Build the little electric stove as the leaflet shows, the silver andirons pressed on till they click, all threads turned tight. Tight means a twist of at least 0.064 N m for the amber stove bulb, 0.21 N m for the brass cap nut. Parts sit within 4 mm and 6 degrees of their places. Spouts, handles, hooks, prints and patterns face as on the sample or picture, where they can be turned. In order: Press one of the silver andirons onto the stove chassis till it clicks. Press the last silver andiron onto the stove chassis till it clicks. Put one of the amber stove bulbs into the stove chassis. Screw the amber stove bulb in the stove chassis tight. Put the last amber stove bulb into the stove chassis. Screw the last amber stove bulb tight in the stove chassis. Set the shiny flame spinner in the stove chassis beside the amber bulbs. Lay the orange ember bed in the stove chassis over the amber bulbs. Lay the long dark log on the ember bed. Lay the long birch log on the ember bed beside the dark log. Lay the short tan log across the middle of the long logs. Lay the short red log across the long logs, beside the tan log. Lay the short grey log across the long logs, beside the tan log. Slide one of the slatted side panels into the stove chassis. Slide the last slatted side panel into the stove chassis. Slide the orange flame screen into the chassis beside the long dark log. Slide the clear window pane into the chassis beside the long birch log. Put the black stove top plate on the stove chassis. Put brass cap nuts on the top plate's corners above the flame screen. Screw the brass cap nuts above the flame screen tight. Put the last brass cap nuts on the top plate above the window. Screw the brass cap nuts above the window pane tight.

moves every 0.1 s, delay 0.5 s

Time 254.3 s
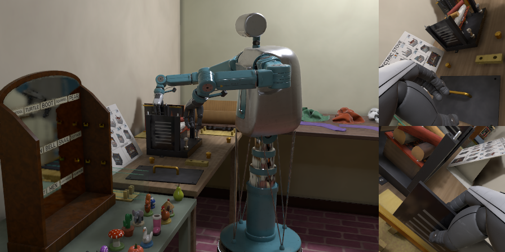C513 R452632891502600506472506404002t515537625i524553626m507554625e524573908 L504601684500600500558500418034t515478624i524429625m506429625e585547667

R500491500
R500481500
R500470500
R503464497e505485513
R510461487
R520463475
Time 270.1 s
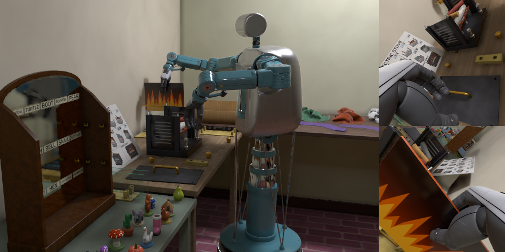C513 R459594913485599500470495405000t515540624i523554625m508553625e538559925 L504601684500600500558500418034t515478624i524429625m506429625e585548667

R501448481499510500500e495481497
R502450477500513500500
R503454472500516500500
R503458466499518501500
R503464460499521501500
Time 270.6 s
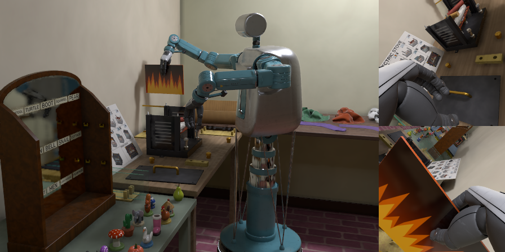C513 R460566909485599501461496408000t515540624i523554625m508553625e536551925 L504601684500600500558500418034t515478624i524429625m506429625e585548667

R501471456499522500500
R499478454499523500500t501523490i499489496m497488494
R498486452499523500500
R497493450499523500500
R495502449499523500500
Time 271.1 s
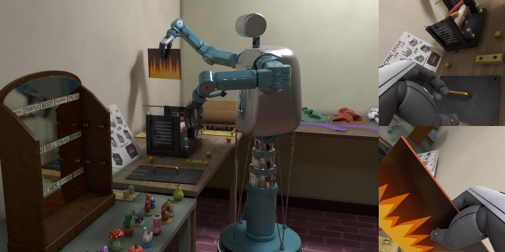C513 R461542894486599505438495422000t515540624i523554625m508553625e533542923 L504601684500600500558500418034t515478624i524429625m506429625e585548667

R493510448500522501500
R492516448500521501500e478495472
R492520450499521501500
R493524452499521500500e479495466
R493529454499521500500e481495465
